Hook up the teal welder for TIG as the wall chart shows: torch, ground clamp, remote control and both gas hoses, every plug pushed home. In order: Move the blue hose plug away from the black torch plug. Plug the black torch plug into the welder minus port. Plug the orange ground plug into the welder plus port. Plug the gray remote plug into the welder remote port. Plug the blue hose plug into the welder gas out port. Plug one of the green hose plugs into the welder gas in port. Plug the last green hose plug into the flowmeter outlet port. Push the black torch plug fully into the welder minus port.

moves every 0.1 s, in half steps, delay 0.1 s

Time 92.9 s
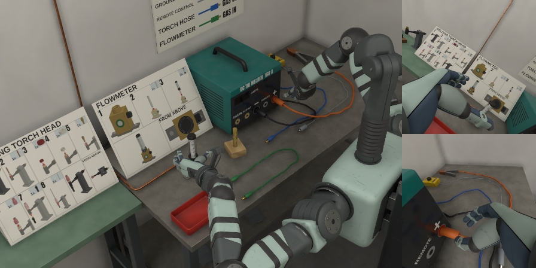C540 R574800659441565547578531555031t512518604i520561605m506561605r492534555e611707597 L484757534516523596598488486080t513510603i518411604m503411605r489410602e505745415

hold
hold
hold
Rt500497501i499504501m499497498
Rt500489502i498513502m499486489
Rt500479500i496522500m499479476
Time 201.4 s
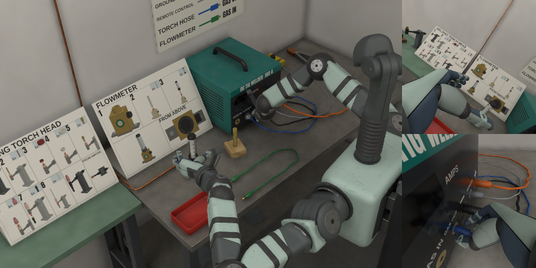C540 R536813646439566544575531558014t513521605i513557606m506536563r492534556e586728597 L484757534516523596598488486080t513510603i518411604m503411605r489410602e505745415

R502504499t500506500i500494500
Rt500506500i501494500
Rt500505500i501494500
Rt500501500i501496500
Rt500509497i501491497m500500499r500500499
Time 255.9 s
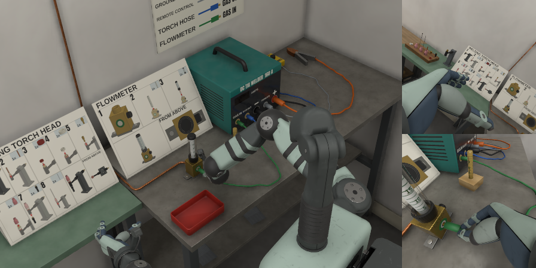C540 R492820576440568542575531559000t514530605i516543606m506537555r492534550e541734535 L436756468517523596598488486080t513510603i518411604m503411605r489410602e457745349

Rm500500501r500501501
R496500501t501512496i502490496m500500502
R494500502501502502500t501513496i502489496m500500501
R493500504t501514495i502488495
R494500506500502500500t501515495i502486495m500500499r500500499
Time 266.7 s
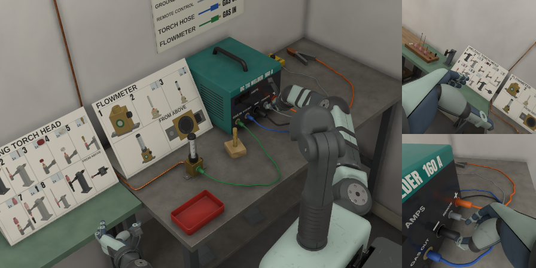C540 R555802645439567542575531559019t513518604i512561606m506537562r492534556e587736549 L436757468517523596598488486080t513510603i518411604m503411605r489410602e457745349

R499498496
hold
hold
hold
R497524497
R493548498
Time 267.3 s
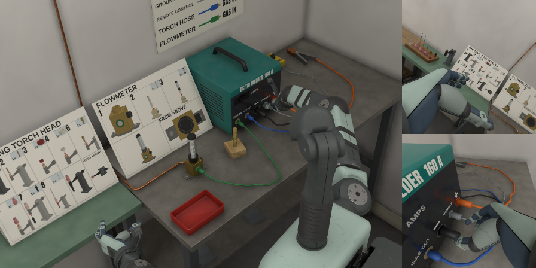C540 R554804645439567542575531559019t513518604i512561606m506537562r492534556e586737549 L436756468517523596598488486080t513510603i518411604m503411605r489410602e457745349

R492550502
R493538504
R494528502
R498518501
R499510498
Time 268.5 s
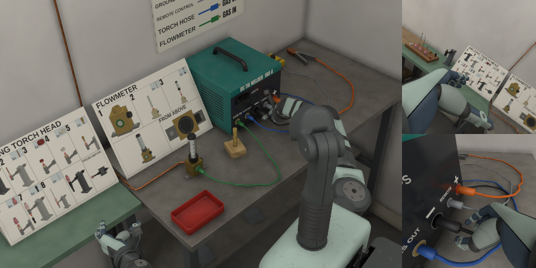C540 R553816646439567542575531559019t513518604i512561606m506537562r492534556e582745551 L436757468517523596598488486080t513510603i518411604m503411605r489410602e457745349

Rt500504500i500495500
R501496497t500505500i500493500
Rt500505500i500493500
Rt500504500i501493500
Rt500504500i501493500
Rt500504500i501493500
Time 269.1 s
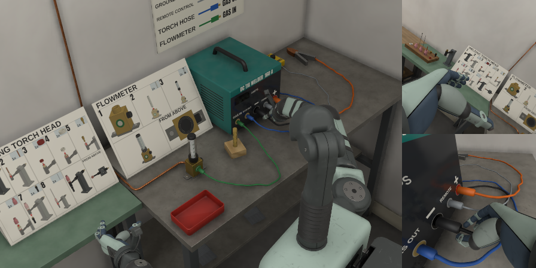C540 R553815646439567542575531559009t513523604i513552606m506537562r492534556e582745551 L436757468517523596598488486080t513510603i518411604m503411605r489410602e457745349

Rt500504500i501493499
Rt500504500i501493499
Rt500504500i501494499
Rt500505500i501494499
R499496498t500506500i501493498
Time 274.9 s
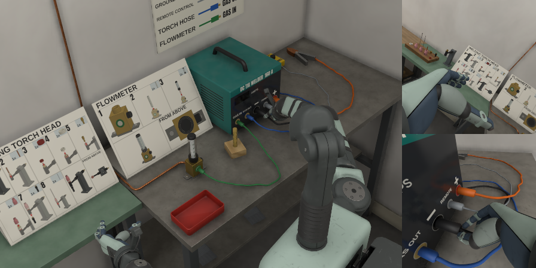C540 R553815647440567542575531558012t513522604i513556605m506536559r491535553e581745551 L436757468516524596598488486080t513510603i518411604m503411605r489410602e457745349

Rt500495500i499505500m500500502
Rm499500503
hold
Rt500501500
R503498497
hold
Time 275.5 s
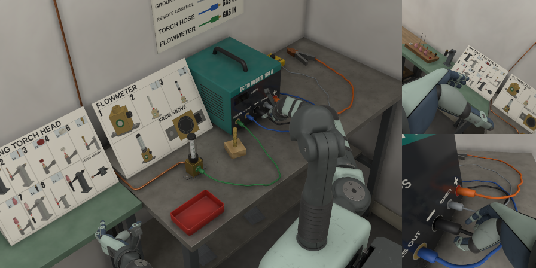C540 R553815647440567542575531558020t513517604i512562605m505537562r492533555e581745551 L436757468517523596598488486080t513510603i518411604m503411605r489410602e457745349

hold
R501494496
R501490496
R503484495
R506474492
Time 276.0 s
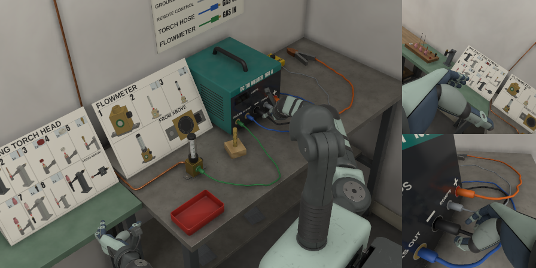C540 R553813647440567542575531558020t513517604i512562605m505537562r492533555e582744551 L436757468517523596598488486080t513510603i518411604m503411605r489410602e457745349

R509464489
R511456488
R511456488
R511462488502500499500
R508478491
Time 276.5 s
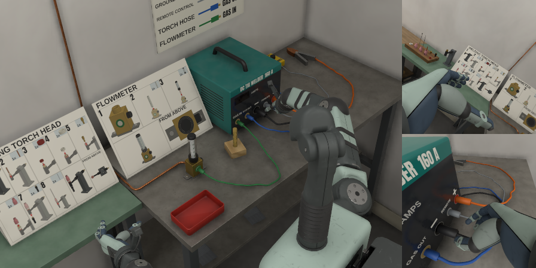C540 R555803644439567543575531558020t513517604i512562605m505537562r492533555e588736549 L436757468517523596598488486080t513510603i518411604m503411605r489410602e457745349

R503492497
hold
R499498498
R500496494t500497500i500502500
R503490478500498500500t500494500i500506500
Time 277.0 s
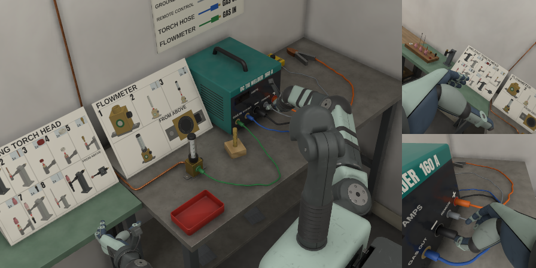C540 R556802643440567543575531558020t513517604i512562605m505537562r492533555e589735549 L436757468517524596598488486080t513510603i518411604m503411605r489410602e457745349

R506484458500496500500t500491500i500508500
R507476437500494500500
R509472422500494500500
R509472415500494500500
R509474415500492500500e573498473
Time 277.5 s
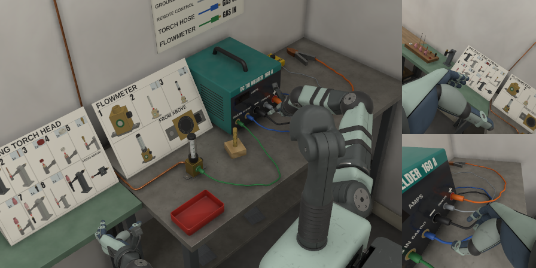C540 R556797626437567539572531562033t513508604i512570605m505537562r492533555e606728543 L436756468517523596598488486080t513510603i518411604m503411605r489410602e457745349

R505478431e558506477
R505484448499496498500
R505486456497496499500e533508485
R503488455498496501500e549570495
R503486442498496501500e549622503
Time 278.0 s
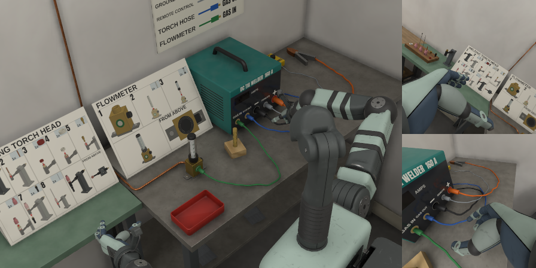C540 R556792610435567536568531566033t513508604i512570605m505537562r492533555e621736538 L436757468517523596598487486080t513510603i518411604m503411605r489410602e457745349

R507482435498494501500e534610500
R510482444
R504486459500496500500
R501492477
hold
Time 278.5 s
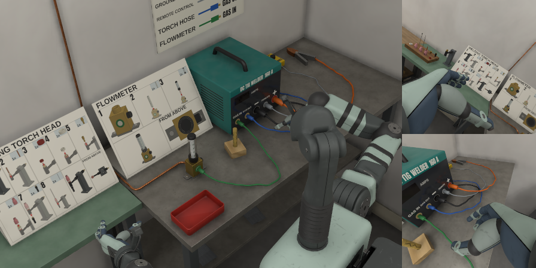C540 R557788598433567533565531569033t513508604i512570605m505537562r492533555e626754538 L436757468517523596598488486080t513510603i518411604m503411605r489410602e457745349

hold
hold
hold
hold
hold
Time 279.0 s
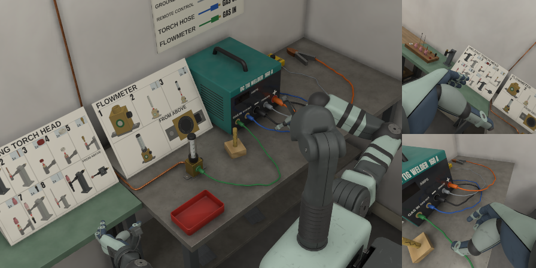C540 R557788598433567533565531569033t513508604i512570605m505537562r492533555e626754538 L436757468517524596598488486080t513510603i518411604m503411605r489410602e457745349

R501498497
hold
hold
hold
hold
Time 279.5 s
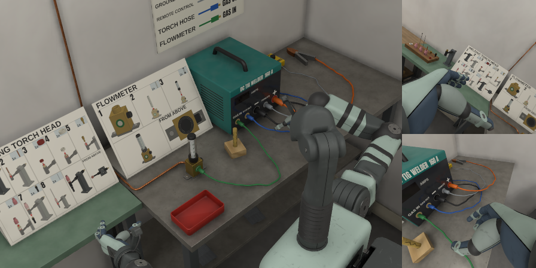C540 R557788598434567533565531569033t513508604i512570605m505537562r492533555e626754538 L436757468517523596598488486080t513510603i518411604m503411605r489410602e457745349

done
